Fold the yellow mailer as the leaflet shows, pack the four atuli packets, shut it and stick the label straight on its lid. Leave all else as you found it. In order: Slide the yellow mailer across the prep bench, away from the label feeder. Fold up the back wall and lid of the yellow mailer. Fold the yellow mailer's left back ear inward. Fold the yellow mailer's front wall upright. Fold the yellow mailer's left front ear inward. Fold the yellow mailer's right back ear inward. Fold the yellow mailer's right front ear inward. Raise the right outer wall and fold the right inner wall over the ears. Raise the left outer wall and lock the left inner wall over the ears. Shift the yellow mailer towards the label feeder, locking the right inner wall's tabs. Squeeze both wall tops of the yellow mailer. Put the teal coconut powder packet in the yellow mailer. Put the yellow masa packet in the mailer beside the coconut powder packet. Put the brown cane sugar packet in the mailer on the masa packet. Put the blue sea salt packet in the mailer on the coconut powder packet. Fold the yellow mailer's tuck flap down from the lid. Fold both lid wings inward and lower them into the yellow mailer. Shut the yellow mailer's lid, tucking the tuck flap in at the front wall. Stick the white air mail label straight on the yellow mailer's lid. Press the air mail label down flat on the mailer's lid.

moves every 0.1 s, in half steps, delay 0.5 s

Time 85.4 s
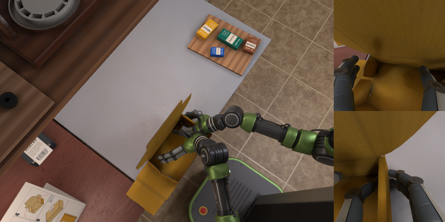C571 R521806339442570542559500581005t500482644i512505646m488505645e640747296 L502789307421562503536542584126t500575645i512426646m488426647e556750206

L495502504
Ri500494498 L489502507
R500502496503500502500 L484502511
R499502494508498503500 L484502511
R496504491511498502500 L487500509
R496508488514496504500
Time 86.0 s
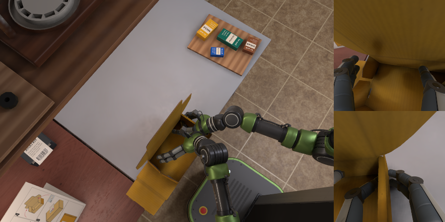C571 R521806339442570542559500581005t500482644i512505646m488505645e640747296 L502789308421561504536541584126t500575645i512426646m488426647e556750206

R496516488514498504500
R498524489514498504500
R499534490514500504500i500492497 Lt500501500
R500542488514500504500
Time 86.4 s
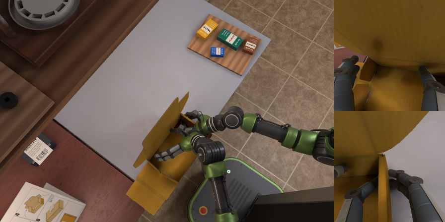C571 R520806339442569543558498581005t500482644i512505647m488505645e640747296 L499789309421561504536541584126t500575645i512426646m488426647e556750208

R500542488
L497502501
hold
hold
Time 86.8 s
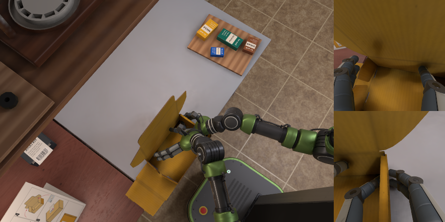C571 R520806338442568544557495582005t500483644i512505647m488505645e640747297 L499789310421561504536541584126t500575646i512426646m488426647e556750209

hold
hold
L496502502
L493502503
